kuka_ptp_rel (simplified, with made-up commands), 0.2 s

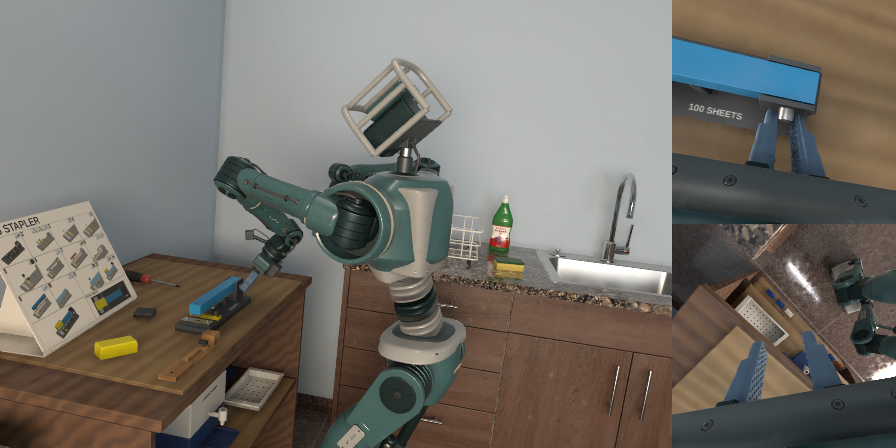R joints 126 72 -121 125 -80 86 -25, 356 -300 180, 1 1 -100, -97 26 0, 37. L joints 103 4 -123 105 -118 73 -55, 465 11 66, 55 15 -82, 26 -97 0, 14. Torso joints 389. Base. Camera -475 1333 577, 44 -88 -19, -88 -46 9

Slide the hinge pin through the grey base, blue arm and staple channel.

L: PTP_REL {A1 -0.15, A2 0.02, A3 -0.10, A4 0.02, A5 -0.44, A6 -0.12, A7 0.35}
L: GRIP(24.2)
